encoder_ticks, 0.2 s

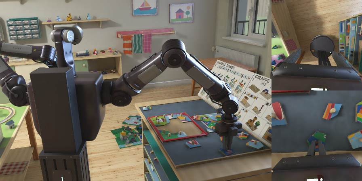R joints 22 135 -91 92 -27 39 -127, 52 -706 33, 0 0 -100, 32 -95 0, 11. L joints 162 43 -117 141 -65 51 -173, 283 138 205, 0 0 -100, 0 -100 0, 110. Torso joints 584. Base. Camera -983 -361 667, 95 6 -32, 5 -100 -4
2294,3579,1011,3098,1745,2488,604,11,3889,2538,718,3654,1309,2627,83,110,584,0,0,2048

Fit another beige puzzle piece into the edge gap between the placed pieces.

2287,3594,1019,3102,1741,2500,603,0,3889,2539,717,3654,1309,2626,82,110,584,0,0,2048
